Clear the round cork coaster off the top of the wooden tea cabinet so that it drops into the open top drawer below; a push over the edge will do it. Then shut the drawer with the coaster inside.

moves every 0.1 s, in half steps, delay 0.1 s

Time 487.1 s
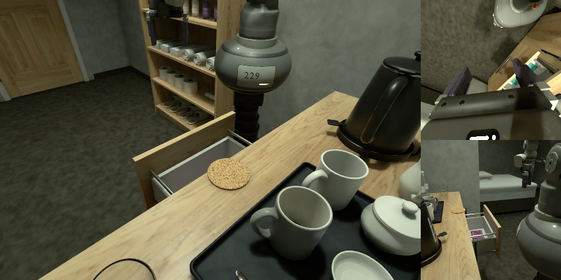C537 R468549445500600500600500495094e516426471

hold
R504502493498498499500
R508506479498496499495
R519512453495490497500
R533520425490484497491
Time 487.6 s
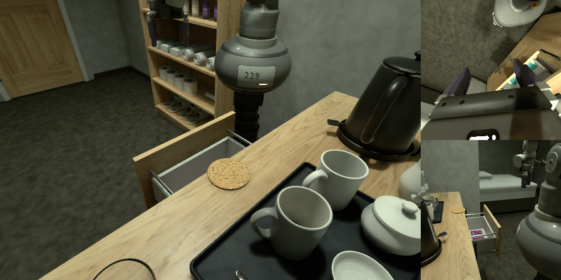C537 R469550443500600499600499497094e516426470

R544528399487478496500
R551532385485476495496
R553534376485474495500
R554536373483474494496
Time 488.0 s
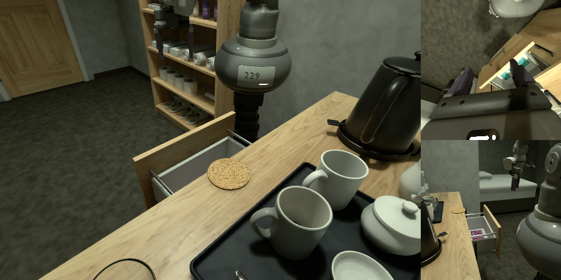C537 R476555426504600492599497510081e513428465

R557536372483472494500
R555534371481472493496
R557534372480472495500
R557534372480474495496
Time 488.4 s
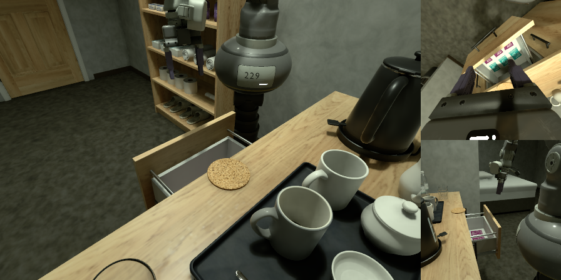C537 R486561403510598484596495527073e509434456

R557534372482472496500
R557534372483472494496
R556534374483472494500
R556534374481474493496
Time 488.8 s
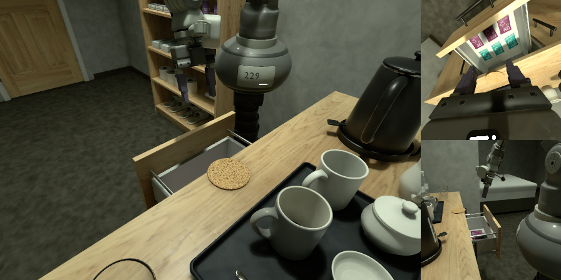C537 R496567381516596477590495543065e505443445

R556534374480474495500
R556534374480474495496
R554532377483474494500
R551530385485476495500
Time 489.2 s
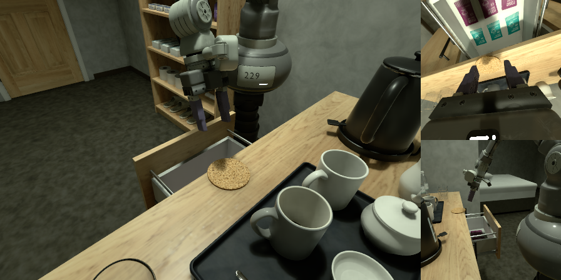C537 R506574358524592471582497558057e501456434

R540524406487480496500
R529518436487486498500
R515510465492492498500
R507504481
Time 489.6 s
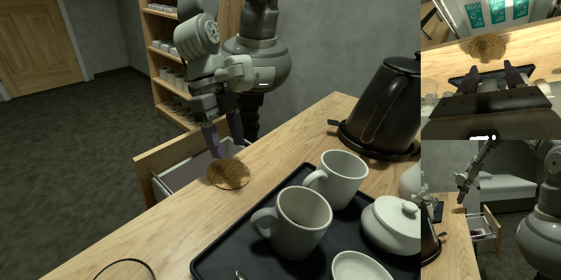C537 R513578343530590467574499567057e501468425

hold
hold
hold
R501500498
R506504492
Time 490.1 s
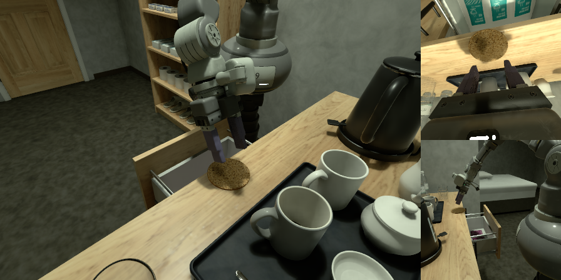C537 R513578341531589467574500567057e501470424

R514510485
R529520470
R539530457
R544536452
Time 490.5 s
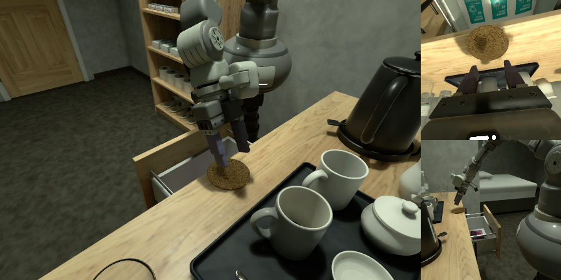C537 R516580339531589467574500567057e502472422

R538538459
R526536470
R516534481
R507532490
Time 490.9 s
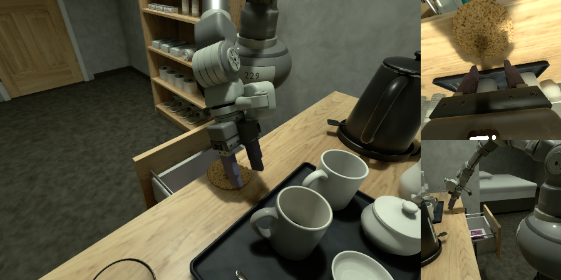C537 R523587331531589467574499568057e508480415

R501528498
R491518509
R480508522
R468500538
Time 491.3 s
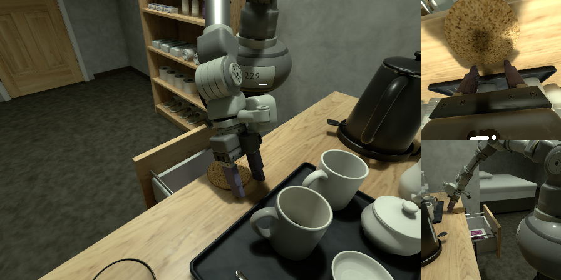C537 R523592330531589467574500568057e508484414

R458500548
R450498556
R450498560
R452496565
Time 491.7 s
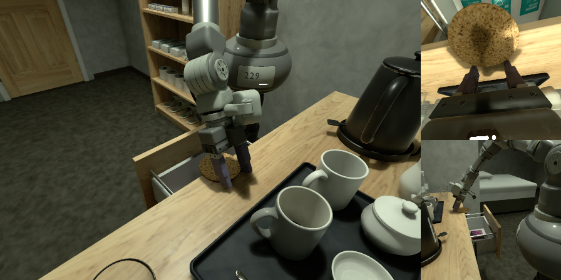C537 R516592338531589466574500567057e501481419

R452494574
R451490585
R449486593
R451486594
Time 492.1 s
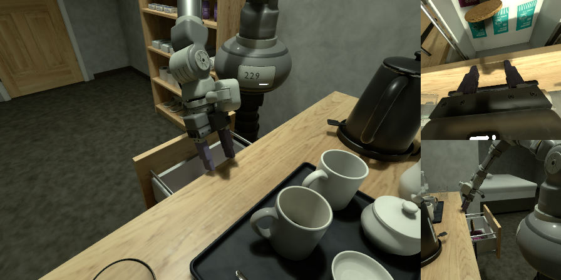C537 R507591351530589466574500567057e492476427

R455488590
R469490567
R479494543
R489496521
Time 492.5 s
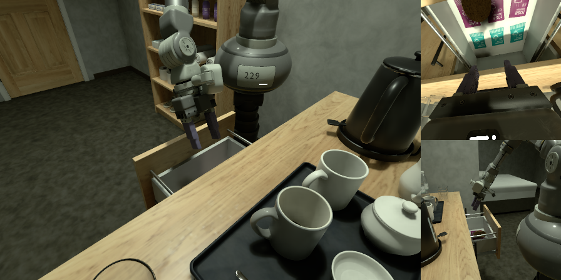C537 R499589366530589466574500567057e484471439

R495500511
R497498505
hold
hold
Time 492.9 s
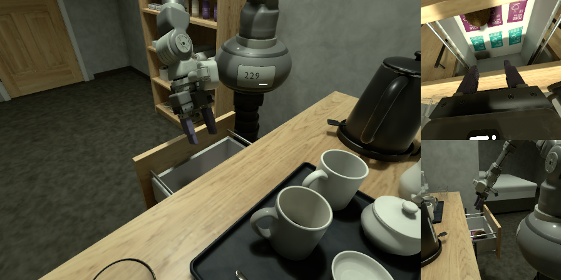C537 R498589369531589466574500567057e483470441

hold
R494500513
R484502528e491494518
R467506557e476494539
R450510582e463494560
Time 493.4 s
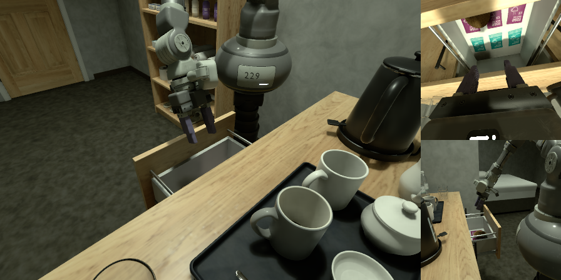C537 R497589371531589467574500567057e482470442

R439512604
R435514613
R441518605
R449528589
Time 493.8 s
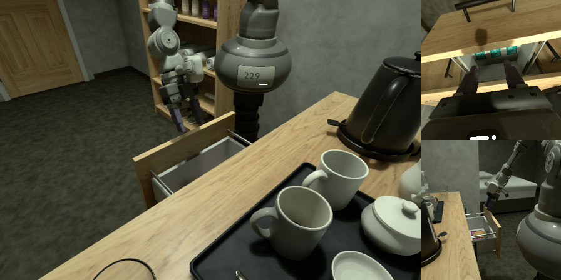C537 R487591387530589466574500567057e475469455

R463548560
R480570535
R493582514
R502580501
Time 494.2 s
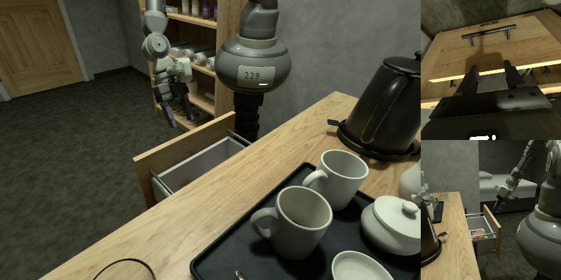C537 R480598400531589466574500568057e468475464

R513560487
R523536476
R526514470
R529504470
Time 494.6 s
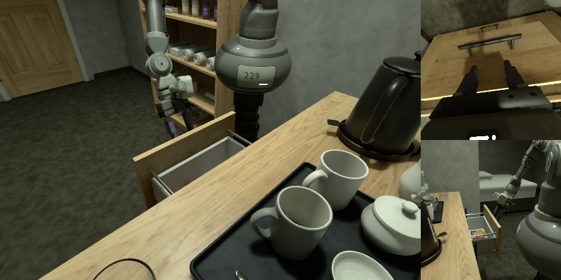C537 R481610398531589467574500568057e466485460

R532500462
R546500449
R569500425
R584500408498500499500
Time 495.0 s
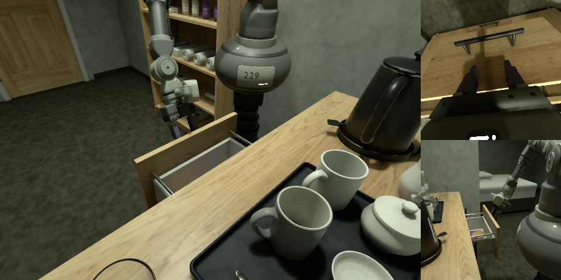C537 R486611393530589467574500567057e468485454

R593500399
R594498397
R594498397
R591498402
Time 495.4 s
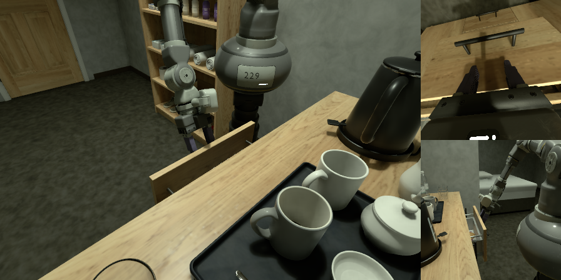C537 R500611377530590467574500567057e477486439

R580498415
R564498434
R546498453
R531498469
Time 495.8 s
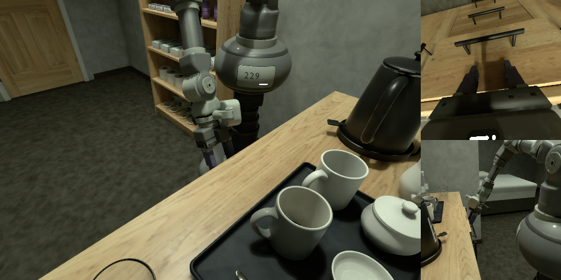C537 R513611362530590467574500567057e488487427

R525498477
R521498481
hold
hold
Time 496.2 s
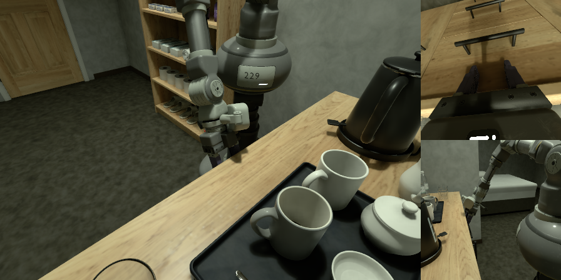C537 R517611359530590467574500567057e492488423

hold
R503492499498500499504
R492486512496500498518
R468474538
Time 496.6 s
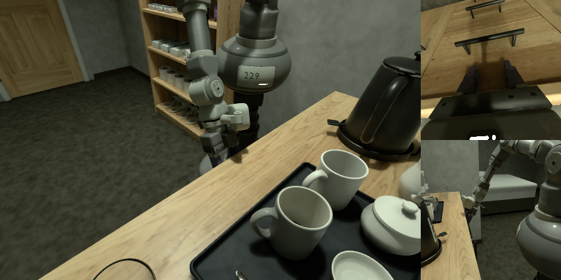C537 R517611359530590467574500567057e492487423

R444464564499500497532
R428458578
R430460579501500498527
R443468565
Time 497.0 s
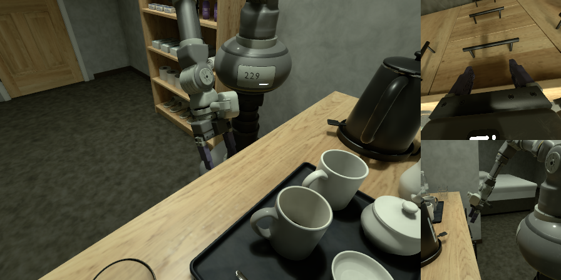C537 R509605367530589466574500567088e484482432

R462478546
R482488522
R494494508
hold
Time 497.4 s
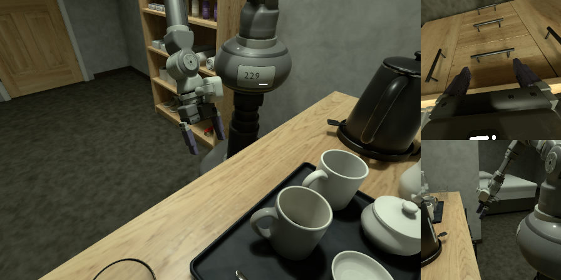C537 R501601376531589466574500567094e478477442

hold
hold
hold
R500500500
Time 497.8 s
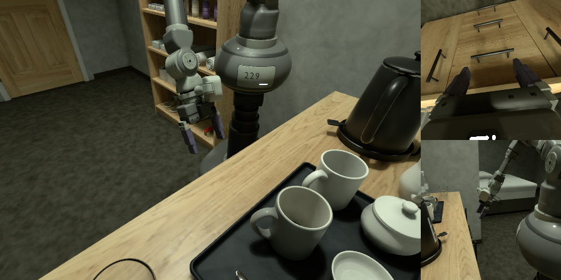C537 R501601377531589466574500567094e478477442

hold
hold
hold
hold
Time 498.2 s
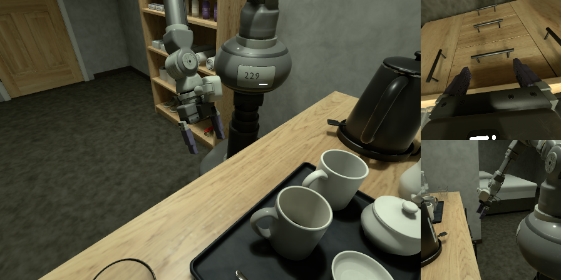C537 R501601377531589466574500567094e478477442

done
